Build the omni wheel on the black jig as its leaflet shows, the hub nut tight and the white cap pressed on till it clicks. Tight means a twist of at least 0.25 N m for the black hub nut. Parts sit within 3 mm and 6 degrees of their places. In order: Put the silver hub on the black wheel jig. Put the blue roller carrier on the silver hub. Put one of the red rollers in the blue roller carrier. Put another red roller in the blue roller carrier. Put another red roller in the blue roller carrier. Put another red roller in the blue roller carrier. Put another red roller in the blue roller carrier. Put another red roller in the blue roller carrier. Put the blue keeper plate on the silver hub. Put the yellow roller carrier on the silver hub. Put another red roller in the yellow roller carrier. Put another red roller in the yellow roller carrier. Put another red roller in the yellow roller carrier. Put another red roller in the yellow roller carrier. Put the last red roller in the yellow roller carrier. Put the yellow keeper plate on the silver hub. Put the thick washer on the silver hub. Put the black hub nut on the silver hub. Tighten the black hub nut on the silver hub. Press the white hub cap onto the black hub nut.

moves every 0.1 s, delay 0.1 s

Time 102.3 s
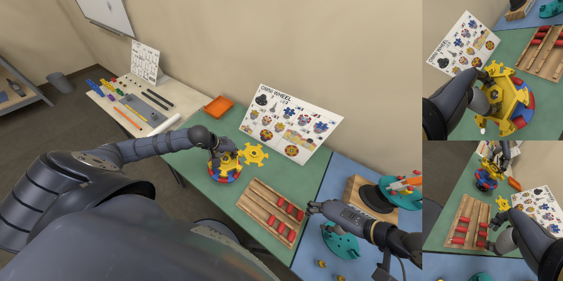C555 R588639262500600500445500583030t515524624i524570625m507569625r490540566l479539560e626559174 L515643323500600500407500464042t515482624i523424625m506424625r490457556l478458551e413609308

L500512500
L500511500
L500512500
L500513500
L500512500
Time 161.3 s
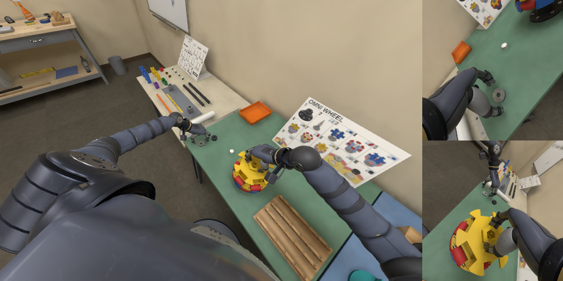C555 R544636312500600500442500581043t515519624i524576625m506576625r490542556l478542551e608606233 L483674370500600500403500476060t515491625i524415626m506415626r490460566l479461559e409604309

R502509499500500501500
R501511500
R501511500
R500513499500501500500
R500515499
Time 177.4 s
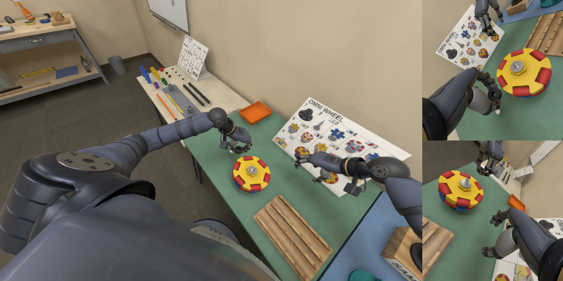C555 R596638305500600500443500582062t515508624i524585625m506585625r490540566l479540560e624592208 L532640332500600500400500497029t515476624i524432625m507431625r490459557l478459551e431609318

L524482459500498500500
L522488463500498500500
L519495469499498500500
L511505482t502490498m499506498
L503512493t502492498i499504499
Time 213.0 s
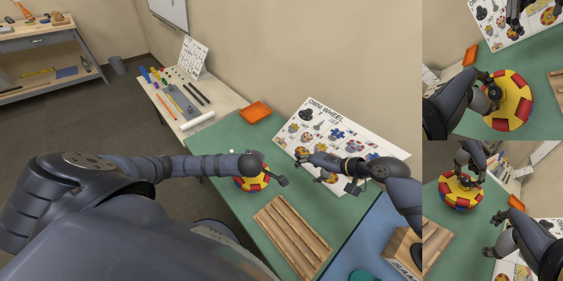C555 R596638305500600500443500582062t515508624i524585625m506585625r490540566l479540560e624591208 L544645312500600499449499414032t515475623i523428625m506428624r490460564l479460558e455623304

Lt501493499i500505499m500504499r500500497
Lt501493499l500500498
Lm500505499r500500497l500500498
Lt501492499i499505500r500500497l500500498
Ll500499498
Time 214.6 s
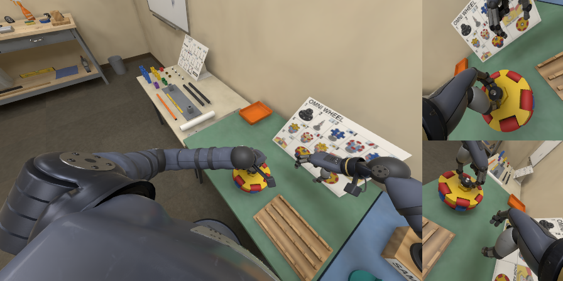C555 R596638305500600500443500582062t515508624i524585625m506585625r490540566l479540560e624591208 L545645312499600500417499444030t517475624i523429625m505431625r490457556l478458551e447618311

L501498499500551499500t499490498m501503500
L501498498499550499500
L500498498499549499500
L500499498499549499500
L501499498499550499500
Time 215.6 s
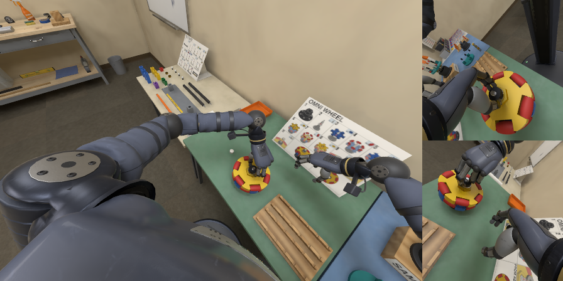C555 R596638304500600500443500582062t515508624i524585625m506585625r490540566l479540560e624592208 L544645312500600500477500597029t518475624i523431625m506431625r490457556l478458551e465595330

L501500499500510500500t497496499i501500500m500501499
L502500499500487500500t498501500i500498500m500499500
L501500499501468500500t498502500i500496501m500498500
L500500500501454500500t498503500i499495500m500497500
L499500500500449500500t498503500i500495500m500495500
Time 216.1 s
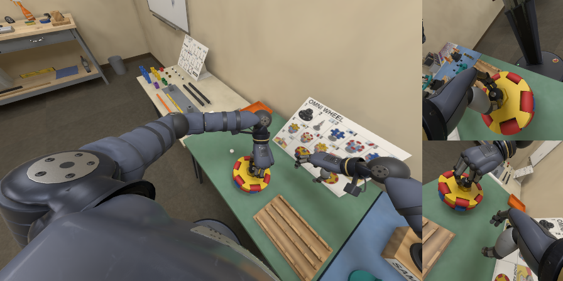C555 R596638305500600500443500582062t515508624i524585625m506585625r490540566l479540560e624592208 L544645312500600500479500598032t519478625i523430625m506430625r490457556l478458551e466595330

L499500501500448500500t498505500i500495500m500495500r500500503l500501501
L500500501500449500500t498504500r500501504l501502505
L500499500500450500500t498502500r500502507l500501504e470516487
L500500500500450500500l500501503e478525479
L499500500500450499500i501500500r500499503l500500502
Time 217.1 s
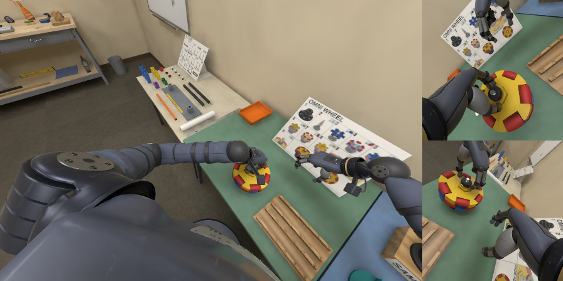C555 R596638305500600500443500582062t515508624i524585625m506585625r490540566l479539560e624592208 L545645312500600499416500446044t516483625i524424625m506424625r490459565l479460558e446618311

L500500500501465501500l500500501e528512479
L499500501501478501500
L499500501e508500499
hold
hold
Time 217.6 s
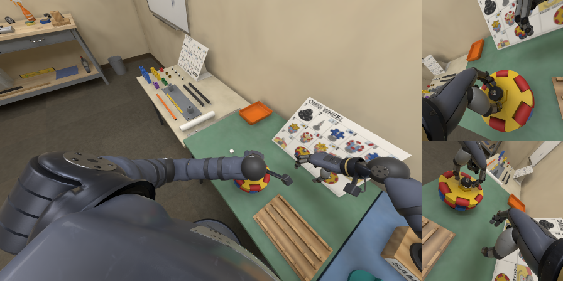C555 R596638305500600500443500582062t515508624i524585625m506585625r490540566l479540560e624592208 L544645312500600500456500410044t516483625i524424625m506424625r490460566l478460559e458624302

L500500500500502500500
L500500500500512500500
L500499500500521500500
L499499500500516500500
hold
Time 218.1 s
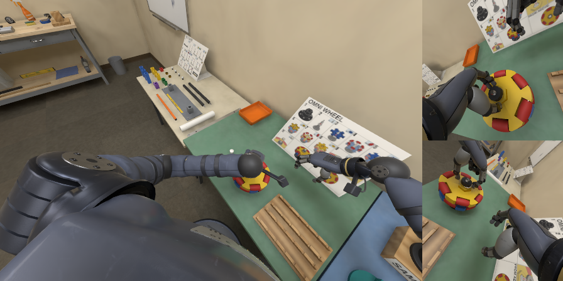C555 R596638305500600500443500582062t515508624i524585625m506585625r490540566l479540560e624592209 L544645312500600500441500419044t516483625i524424625m506424625r490460566l478460559e454623305

L500500500
Lt499495500i500504500m500504500
Lt499492500i500508500m500508500
Lt500491499i499504500m500504499
Lt500498500i500503500m500503500
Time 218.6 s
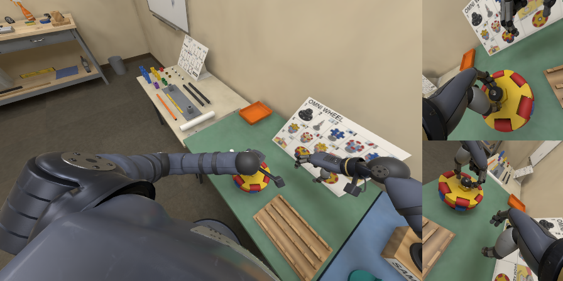C555 R596638305500600500443500582062t515508624i524585625m506585625r490540566l479540560e624592209 L544645312500600500437500422036t515479625i524428625m506427625r490460566l478460559e453622306

Lt500497499i499503499m500502499
Lt501486497i499509498m500508498r500499498l501500499
Lt502474492i498514497m500513496r500500497l501500497
Lt503470490i498517496m499515495
L500500500500502499500t503474491i498514496m499512495r500500497
L500500500500510499500t504472490i498516495m499513495r500500497l500500498
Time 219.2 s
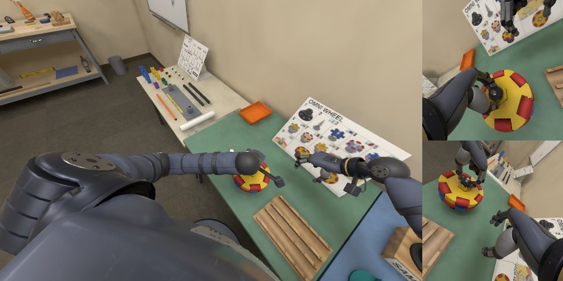C555 R596638305500600500443500582062t515508624i524585625m506585625r490540566l479540560e624592208 L544645312500600500437500422028t514475624i524431625m506432625r490460563l479460556e453622306

L500499500500520500500t504470489m500513495l500499498
L500499500500532500500t502478493i499513497m501510497r500500497l500499498
L501499499500540499500t499477493i499514497l500499498e478476528
L501499498500535499500t497474491i499516495m501510496r500499497l500499498
L501499497499526499500t496472490i499518495m500510496l500499498
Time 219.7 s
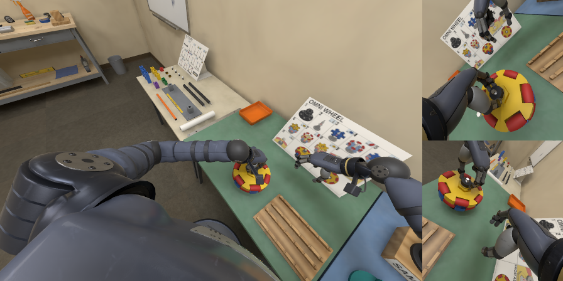C555 R596638304500600500443500582062t515508624i524585625m506585625r490540566l479540560e624591208 L544645313500600501407500463026t520474624i523429626m506434624r490460559l478459553e445615314

L502498496499515499500t495474491r500499498l500499498
Lt494474491i499518495m500508497r500499499
hold
Lt492475491i499517495m501507497r500499499
R499500500 L501499495500500500500t495482495i499513497m501505498
R491500507 L501498495500496500500t498494498i500504499m500502499
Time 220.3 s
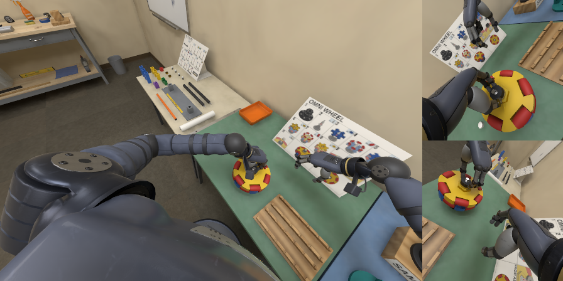C555 R596638304500600500443500582062t515508624i524585625m506585625r490540566l479540560e624591208 L544645313500600500402500480026t520473624i523429625m505435624r490458557l478458551e442610319

R481501516500501500500t500505500i500496500m500496500 L501498495499492500500t500501500i500499500m500499500r500501501
R473504526500503500500t500512500i500488500m500488500 L501498496499488500500t500502500i500498500m500498500
R468505533500503500500t500505500i500498500m500498500 L500496497500487500500t501503500i500497500m500497500
R466507536500503500500i500498500m500498500 L500485498500491500500t501503500i500496500m500497500
R467509537501503500500t500503500i500496500m500496500e482511539 L497474501t499510500i500492500m501489500r500500502l500502504
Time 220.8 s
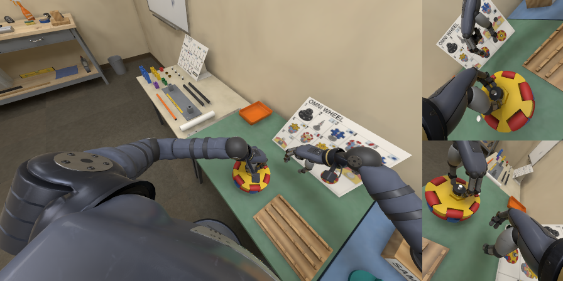C555 R585640316500600499445500584046t515516624i524577626m506577625r490540566l479540560e619597221 L544645312500600500407500464032t519477624i523427626m505431625r490459557l478458551e444613316

R467511536501503500500t500503500i500495500m500495500 L482474513t497508500i500495500r499499505l500501503
R466511536501503500500t500504500i500495500m500495500 L466481524t496506500m501492500r500500505l501502506
R464512534500503500500m500499500 L458488530m501498500l500500503
R463513533500503499500t500506499i500496499m500497499r500500499l500500499 L456493532r500500502l500500503
R462515530501503499500t500501500i500499500m500499500r500500501l500499500 L455497531t499500500r500500502l500500502
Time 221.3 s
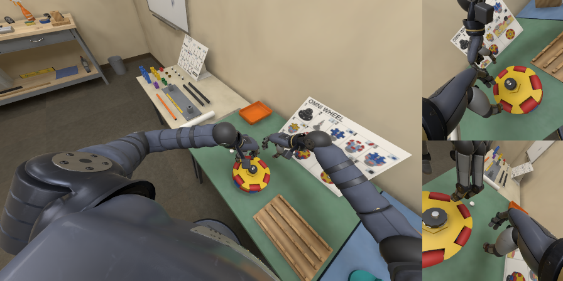C555 R566646336499600499450500587040t515519624i524574626m506574625r490540566l479540560e607603242 L532633321500600500408500461050t516485624i523421626m506420625r490459562l478460557e432607320

R462515527501503500500t500505499i500498499m500497499r500500499l500500499 L456498531e451471497
R461516524501503500500t500499500i500502500m500501500r500500501l500500501 L457499531r500500502e454468495
R459517521501503500500 L456500531l501500501
R457520518501503500500t500498501 L455500531r500501501
R459521515501503500500 L456500531r500501501l500501501
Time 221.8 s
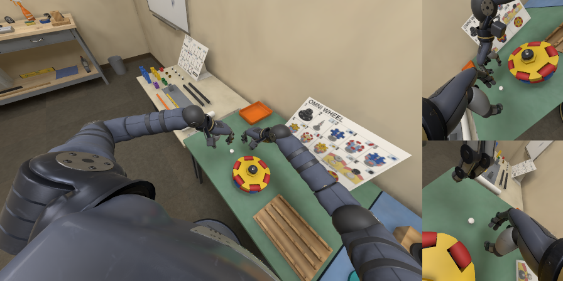C555 R545655351500600499455500589036t515522624i524573625m506573625r490540566l478539560e589607257 L508633338500600500408500461050t515486624i523421626m506421625r490459565l478460559e406591318

R467524510501503500500 L457501531
R477525505 L457500531501500500500
R488522502500501500500 L461500528
R497517500500501500500 L466500524
R501510499 L475501518l501500500
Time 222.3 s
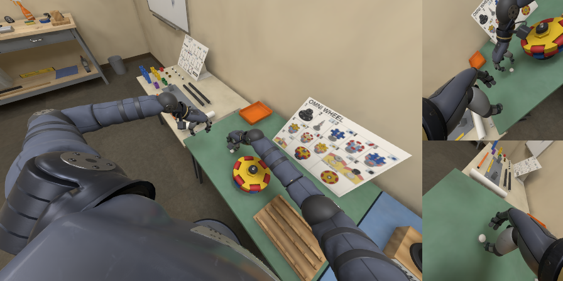C555 R529667356500600500458500591038t515521625i524573625m506573625r490540566l478539560e574610263 L484633355500600500408501461050t515486624i523421626m506421625r490460566l478461560e391575312

L483500512
R500500500 L492500506
hold
L500500500
hold
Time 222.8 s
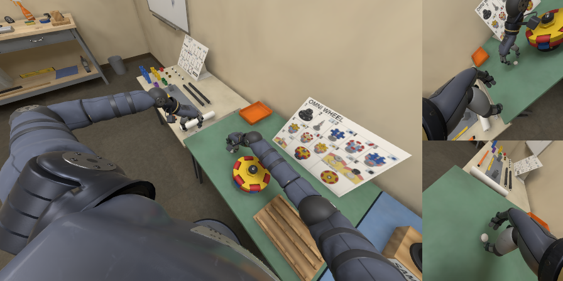C555 R529670356500600500459500591038t515521625i524573625m506573625r490540566l478539560e573610263 L476633361500600500408500461050t515486624i523421626m506421625r490460566l479461560e388571310

R500501500
R500509500e502497503
R500518499e502495504
R502519499e500495504
R501516500t500505500i500497501m500497501e499495505
R500510500t500513500i500489501m500489501e500496504
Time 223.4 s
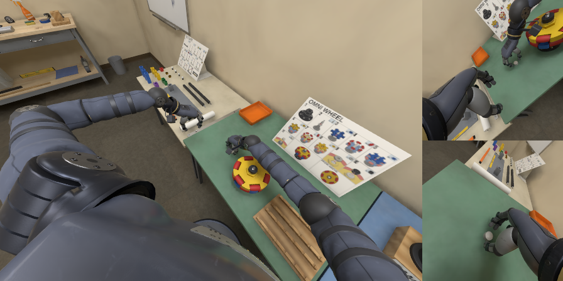C555 R529677356500600500459500591038t515521625i524573625m506573625r490540566l478539560e573609264 L476633361500600500408500461050t515486624i523421626m506421625r490460566l479461560e388571310

R500504500t500513500i500488500m500489500e502497503
Rt500511500i500487500m500487500e502498501
Rt500506497i499496498m500497498r500500499l501500499
Rt501517494i499494497m499492496r500500497l501500497
R500498499t503527488i498491495m499489493
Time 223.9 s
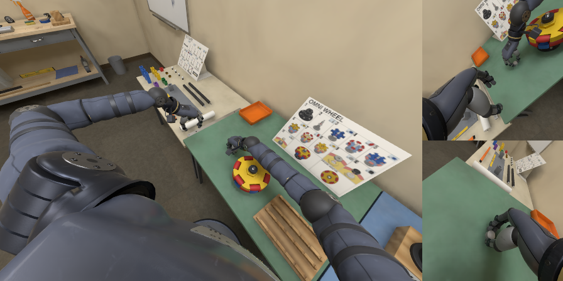C555 R529678356500600500459500591018t515530625i524561625m507564626r490540566l479539560e573607266 L476633361500600500408500461050t515486624i523421626m506421625r490460566l479461560e388571310

R500487500t502523491i499491497m499489495r500500497e509493502
R501473499t501518494i499492498r500500497l501500497
R502460494500501500500t501518494r500500497
R504453489500502500500i498491497m500488495r500500497
R506452482500502500500t501521492i498490496m500487494r500500497l500500498
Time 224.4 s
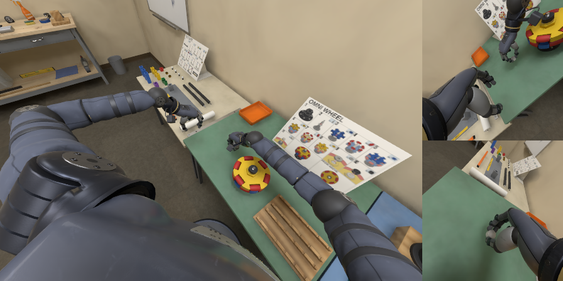C555 R530665354500600500460500592015t516533624i524561625m506565625r490540561l479539555e580604265 L476633361500600500408500461050t515486624i523421626m506421625r490460566l479461560e388571310

R509454476t502524491i498489496m500486494l500500498e532489489
R511459470499502500500t502526490i498489496m499485494r500501497l500500498e530494484
R512463465499502500500l500501498e527498480
R513467461499502500500
R514471458499502500500
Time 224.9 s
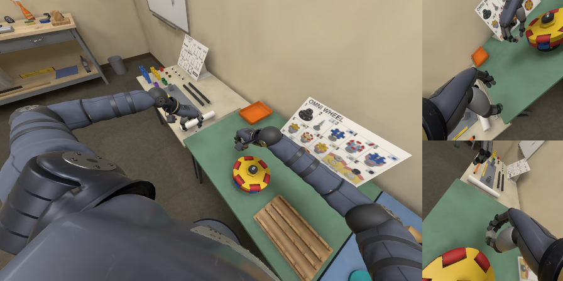C555 R535642338500600501463499593014t516533624i524560625m505564625r491540557l479540552e596601257 L476633361500600500408500461050t515486624i523421626m506421625r490460566l479461560e388571310

R515476455r499501499l500501499
R516482455499502500500
R514492458
R511502465499501500500t501525490r500502499
R507510480
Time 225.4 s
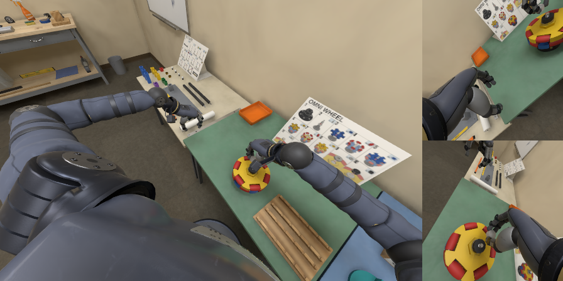C555 R543632315500600501467499594014t516533624i524560625m505564625r490541556l478541551e610599242 L476633361500600500408500461050t515486624i523421626m506421625r490460566l479461560e388571310

R503514493t500522492i498491497m501487494l500501500
R500511499t500519493i498493498m501487495
Rt499516494i499496499m501488495
hold
hold
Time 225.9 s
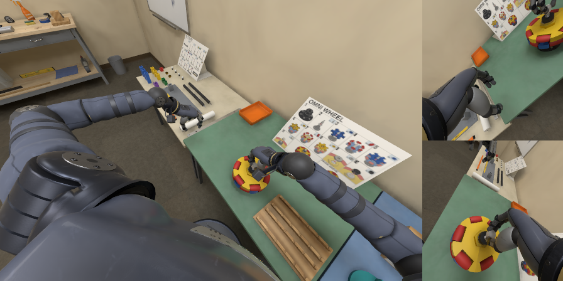C555 R544637312500600500467500594014t515533624i523559624m506565626r490543556l478542551e612601235 L476633361500600500408500461050t515486624i523421626m506421625r490460566l479461560e388571310

R501502498502500499500
R501504497503500498500
R501506498502500498500
R500506500
R500507500501500500500
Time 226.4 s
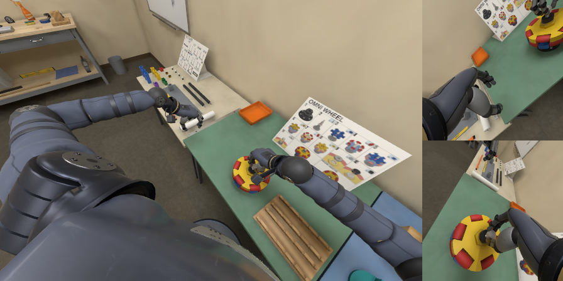C555 R545639311503600503467498594014t514533624i524559625m506565626r490543556l478542551e612602234 L476633361500600500408500461050t515486624i523421626m506421625r490460566l479461560e388571310

R500507500
R501505499
Rt502517494
hold
hold
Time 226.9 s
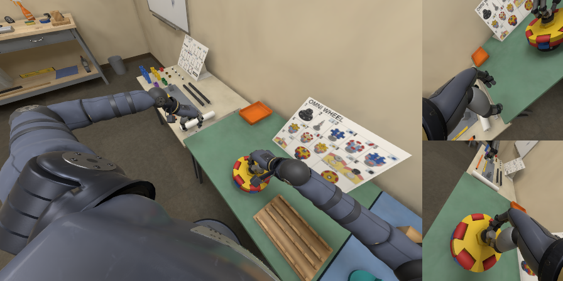C555 R544641311503600504467497594014t514533624i524559625m506565626r490543556l478542551e611603233 L476633361500600500408500461050t515486624i523421626m506421625r490460566l479461560e388571310

hold
R500502500
R500503500
R500505500t502518494i498494498m499487494
R500506500t502521492i498493497m499486493
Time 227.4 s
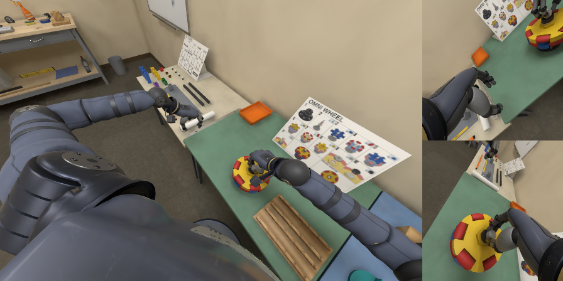C555 R544642311503600504467497594014t515533624i524559625m506565625r490543556l478542551e611603233 L476633361500600500408500461050t515486624i523421626m506421625r490460566l479461560e388571310

Rt503524491i498492497m499485493
R501505500t503525490m500484493
Rm500485494
hold
hold
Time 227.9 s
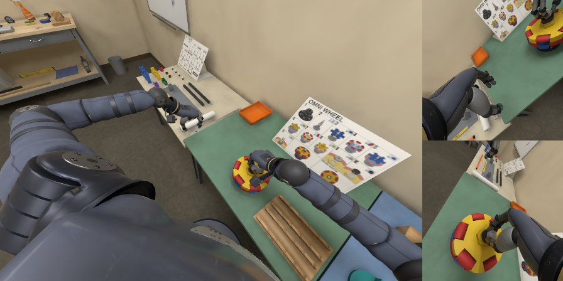C554 R544642312503600505467497594013t515533624i523559624m506564624r490543556l478542551e611604233 L476633361500600500408500461050t515486624i523421626m506421625r490460566l479461560e388571310

R501505500
R501506500
hold
hold
R501502500t501519493i499494498m500488495
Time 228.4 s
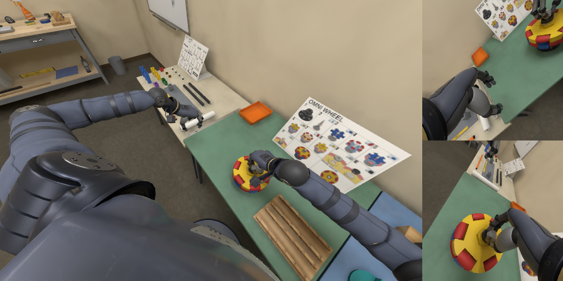C554 R544642312503600505467496594013t516534623i523559624m506564625r490543556l478542551e611604233 L476633361500600500408500461050t515486624i523421626m506421625r490460566l479461560e388571310

R501500500t500506498i500498499m500496498
R501500500t500499500i500501500m500501500
R501498500t500498500i500502500m500502500
R501487500t500497500i499503500m500503500
R503475500t500496500i500504500m500503500e506488507
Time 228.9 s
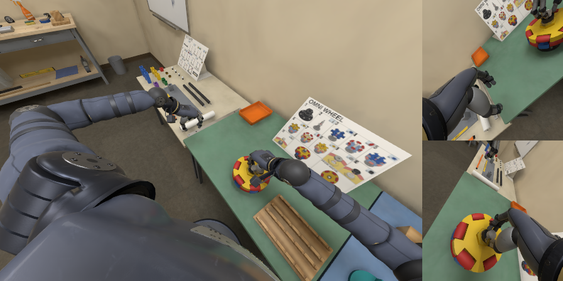C555 R544641311503600504467497594018t516531624i524562625m506567625r490543556l478542551e611603233 L476633361500600500408500461050t515486624i523421626m506421625r490460566l479461560e388571310

R514471496499501500500t499490500i500510500m500508500r500498504l501498503e514482500
R527474491i500510501m500505501r500499504l500499503
R538484487499501501500t499493501m501503500r500498507l500499504
R546494485499501502500l500499502
R549501484498501501500r500500504l501498504
